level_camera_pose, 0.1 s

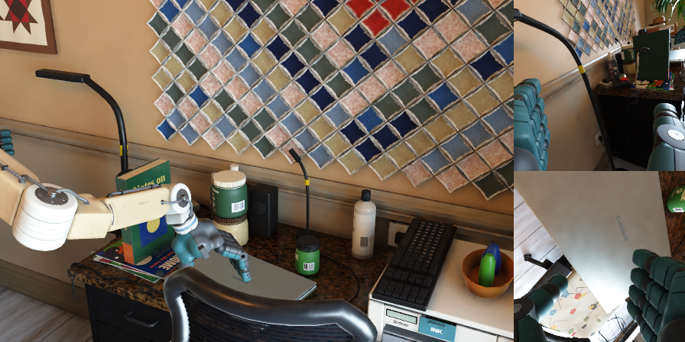R -107 809 1262, 38 91 16, 84 -41 35, 92, tips 0 -61 180, 43 57 183, 14 57 183, -14 57 183, -43 57 183. L -932 720 1927, 100 7 4, 3 21 -98, 156, tips 0 97 180, 43 -93 183, 14 -93 183, -14 -93 183, -43 -93 183. Camera 1716, 0 38 93, 100 1 0
R473702566538591516584459535092t500500500i500500500m500500500r500500500l500500500 L267680732600507504503521402156t500500500i500500500m500500500r500500500l500500500

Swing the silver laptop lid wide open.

R473703566538591516584459535093t500499500
